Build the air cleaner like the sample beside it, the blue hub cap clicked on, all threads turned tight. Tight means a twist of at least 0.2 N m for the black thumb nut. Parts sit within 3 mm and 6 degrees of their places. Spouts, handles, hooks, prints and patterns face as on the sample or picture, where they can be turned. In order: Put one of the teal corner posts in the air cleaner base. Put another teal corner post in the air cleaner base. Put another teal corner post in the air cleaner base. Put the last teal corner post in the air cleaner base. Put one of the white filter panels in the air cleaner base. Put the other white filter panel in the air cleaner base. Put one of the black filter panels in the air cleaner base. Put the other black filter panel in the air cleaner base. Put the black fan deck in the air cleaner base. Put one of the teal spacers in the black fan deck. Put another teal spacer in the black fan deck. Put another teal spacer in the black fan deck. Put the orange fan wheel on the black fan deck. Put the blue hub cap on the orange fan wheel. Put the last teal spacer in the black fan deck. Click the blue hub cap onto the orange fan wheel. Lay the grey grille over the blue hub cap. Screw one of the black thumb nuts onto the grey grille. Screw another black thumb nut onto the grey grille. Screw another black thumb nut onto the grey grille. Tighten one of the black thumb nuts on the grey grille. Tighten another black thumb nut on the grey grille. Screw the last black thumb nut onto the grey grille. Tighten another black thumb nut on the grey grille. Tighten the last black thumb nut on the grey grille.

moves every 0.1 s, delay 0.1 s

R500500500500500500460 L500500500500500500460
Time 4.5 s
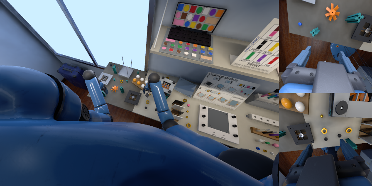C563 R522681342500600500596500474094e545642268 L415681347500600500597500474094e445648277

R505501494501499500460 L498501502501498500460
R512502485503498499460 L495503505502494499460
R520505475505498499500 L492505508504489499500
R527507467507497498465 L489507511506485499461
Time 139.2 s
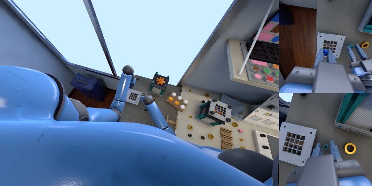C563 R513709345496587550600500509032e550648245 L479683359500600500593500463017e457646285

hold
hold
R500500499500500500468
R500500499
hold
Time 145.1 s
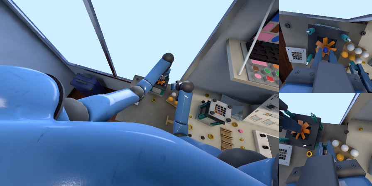C563 R570668353501586550600500499014e557647250 L545668373500600500592500462010e494621313

hold
hold
L500501500
L500502500500500501500
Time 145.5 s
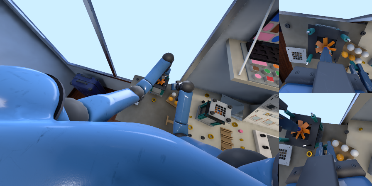C563 R570668353501586550600500499014e557647250 L545668373500600500592500462000e494621313

L500503500
hold
L500501499
hold
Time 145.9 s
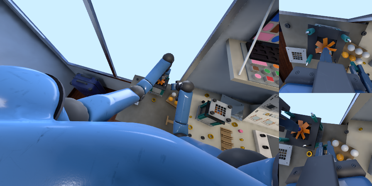C563 R570668353501586550600500499014e557647251 L545669373500600500592501462000e494621313

L500501500
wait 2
L500504500
L500506500
L500509500
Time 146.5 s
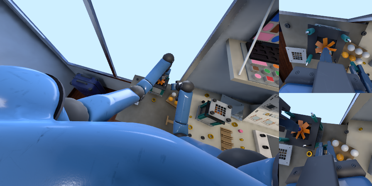C563 R570668353501586550600500499014e558647251 L546669373500600501592501462000e494620313

L500511500
L499514500
L499516500
hold
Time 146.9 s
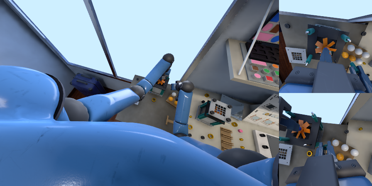C562 R570668354501586551600500499014e558647251 L546670374500600501592501462000e494620314

hold
hold
L500511500
L500505500
L500497500
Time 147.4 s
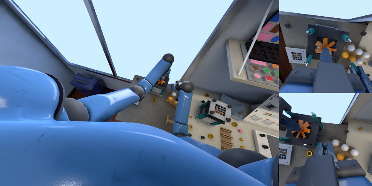C562 R570668354501586550600500499014e558647251 L546669374500600501592501462000e494621314

L499487499500500499540
L493476493505499497540
R499497499 L485473486511498496540
R494491500 L475478479514497495540
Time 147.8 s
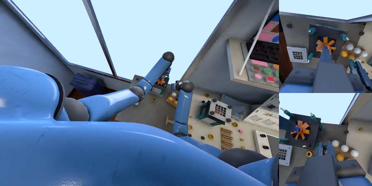C563 R570669353500587550600500499014e557647250 L543663371502600506593500463000e490626307

R488484502500501500500 L467485475514497494540
R481478504 L462499476514498495540
R475472507499502500500 L460513478513498496540
R473473508 L461524482511498496539
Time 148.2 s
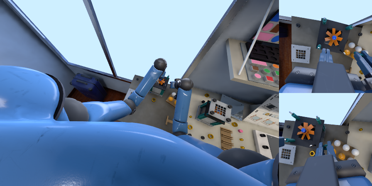C563 R564661355501586550600500498014e556646256 L529659361510596528594500466016e474642290

R474478507500501501500 L463531485509498497500
R481491505500501501500 L464535489507498498500
R490504503 L466537491505499498500
R496507501 L468538494503499499500
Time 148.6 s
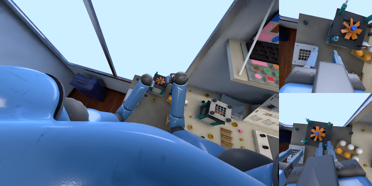C563 R554654357502587550600500495014e554645260 L513673355513591540595500469048e458648271

R499504500 L468540497502499500500
L468541500502500500500
L467540502
L467535502
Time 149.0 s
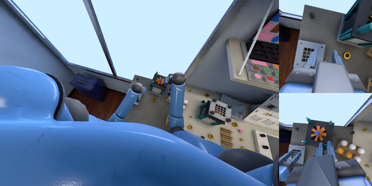C563 R553655358502587550600501496014e554645260 L499691354513590542595500469048e449649260

L467529502500501500500
L473519499
L481510496
L490504496
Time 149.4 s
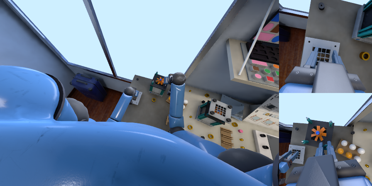C563 R553655358502587550600500496014e554645260 L486701354514589542595500468048e448648254

L496501498
hold
hold
hold
hold
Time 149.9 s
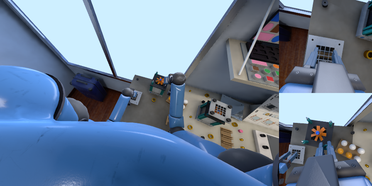C563 R553655358502587550600500496014e554645260 L484702353514589542595500468048e447648254

R499505498 L500508499499500500500
R498511497 L500516499
R498511498 L500516500
R499509500 L499512500500499500460
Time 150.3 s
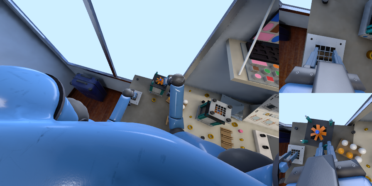C563 R553659357502587550600500495014e554646257 L484707353514590542595500468048e448648254

R500508500 L499506500500499500460
R500507500 L500502500500500500460
R500507500 L501500500500500500460
R500507500 L500500500500500500490
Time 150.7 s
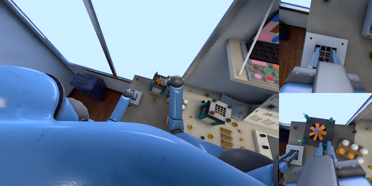C563 R553662357502587550600500496014e554646256 L484709353514590542595500469039e448648254

L500500500500500500490
R500501500 L500500500500500500490
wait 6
L500501500
hold
hold
R500507500
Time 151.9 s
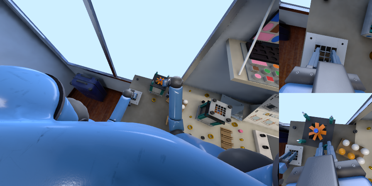C563 R553663357502587550600500496014e554646256 L484709354514590542595500469039e448648255

R500514500
R500519500
R500520500
R500515500
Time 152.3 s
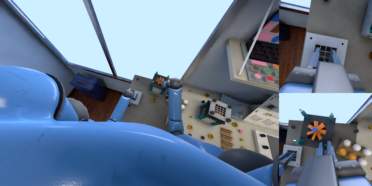C563 R553670357502587550600500496014e554647253 L484709353514590542595500469039e448648255

R500509500
R500504500
hold
hold
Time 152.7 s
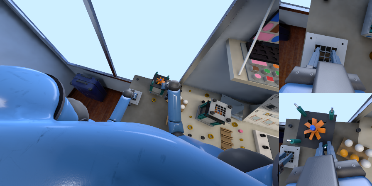C563 R553673357502587550600500496014e554647252 L484709354514590542595500469039e448648255

R500501500500500500514
hold
hold
hold
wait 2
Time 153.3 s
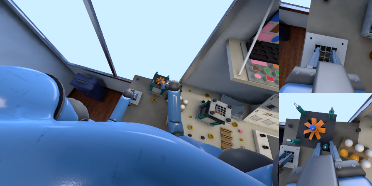C563 R553674357502587550600500496028e554647252 L484709353514590542595500469039e448648255

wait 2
R500491500 L500494501
R500482500 L500485501
R500473500 L503471506
R501468500499500500512 L507462511500501500500
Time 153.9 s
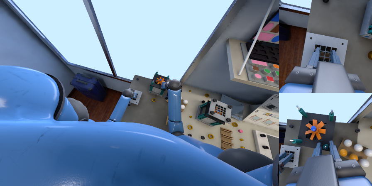C563 R553668357502587550600500496028e554647254 L484705354514590541595500469039e448648255

R508466502498500500500 L511455516
R519470504497500500500 L513453520500501500500
R533487507497500500500 L516453524500501500500
R545506509496499500500 L519455525500501500500
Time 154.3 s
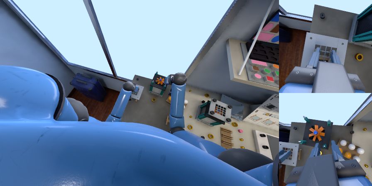C563 R559655358502588547600500496040e557644263 L489685362514590542595500468039e453649267

R548519510496499500500 L523457525500502500500
R546526509496499500500 L526458524
R543530508496499500500 L530461522500501500500
R542533508496500500500 L534463520500501500500
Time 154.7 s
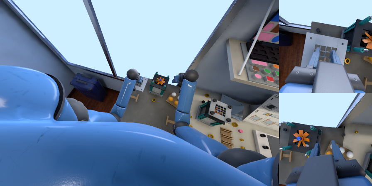C563 R579664363501591541600500497040e563642267 L499666372515590541594500466039e461646284

R539535508496500500500 L539467517500501500500
R537537507496500499500 L544472512500501500500
R535540506496499499500 L548478505500501500500
R532542506497499500500 L551483499500501500500
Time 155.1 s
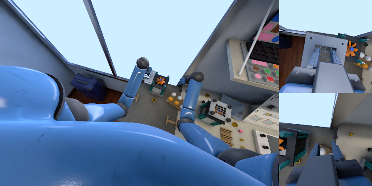C563 R596680366501594535600500498040e569639272 L517653379515590541593500464039e473639297

R525542505497500500500 L552490492500502500500
R518540503497500499500 L552496488
R510532501498500499500 L549502488
R503521500499500499500 L543506491500501499500
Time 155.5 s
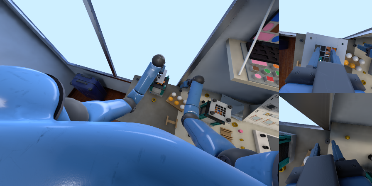C563 R606698368500595531600500499040e574635278 L540650376515590540593501463039e485633300

R500511500499500500500 L529506499
R499504500 L516504507501501499500
L507502507
L502501503
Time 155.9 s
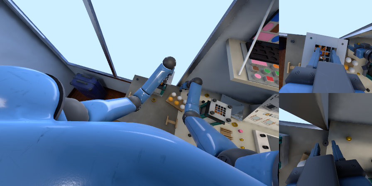C563 R607703368500596529600500499040e574635279 L552652377517590541592500462039e490631301

hold
hold
hold
hold
R500503501500493500500 L489504501
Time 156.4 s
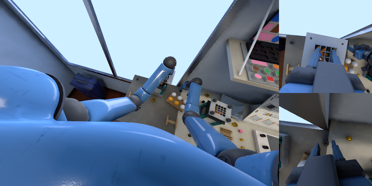C563 R607703368500596530600500499040e574635279 L552652377517590541592500462039e490630301

R499506501500487500500 L480509501
R498506500500486499500 L485514501
R498507500500486499500 L495515500
R499513500500491500500 L500513499
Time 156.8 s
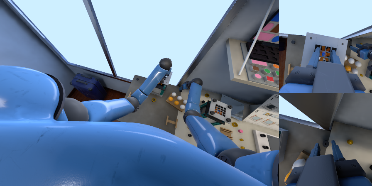C563 R606705369496596529599499517040e576633281 L547657377517590541592500462039e486634299

R501518500 L501511499
R500518499 L500509500
R500513500500500500460 L500507500
L499506499
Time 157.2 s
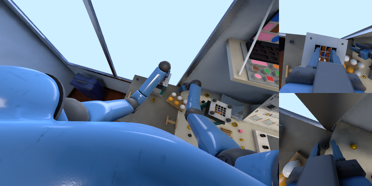C563 R606712369494596529598500522040e577631283 L547661378517590541592500462039e484634298

R500501499 L499506499
hold
hold
L500500500
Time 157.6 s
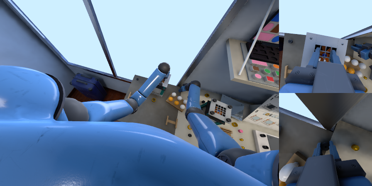C563 R606714369494596529598500522026e578631284 L547664377517590541592500462039e484635298

hold
hold
hold
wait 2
L500498499
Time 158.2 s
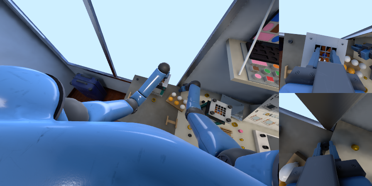C563 R606714369494596529598500522026e578631284 L547664378517590541592500462039e484635298

hold
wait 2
L500500500
L500501500499499500500
L500504500
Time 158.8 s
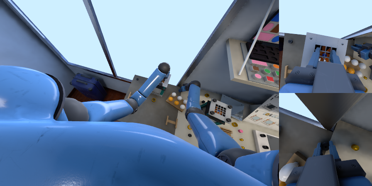C563 R606714369494596529598500522026e578631283 L547664377517590541592500462039e484635298

L500507500
hold
hold
hold
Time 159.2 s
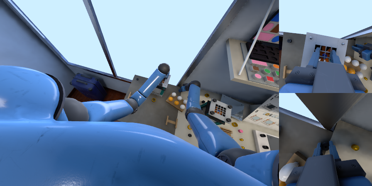C563 R606714369494596529598500522026e578631283 L547666378516590540593500463039e484635298

L500500499501500500510
L500500500501500500506
hold
hold
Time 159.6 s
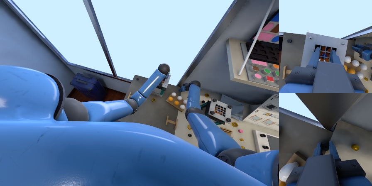C563 R606714369494596529598500522026e578631284 L547666378517590541593500463045e484635298

hold
hold
hold
hold
R500494500 L500492499
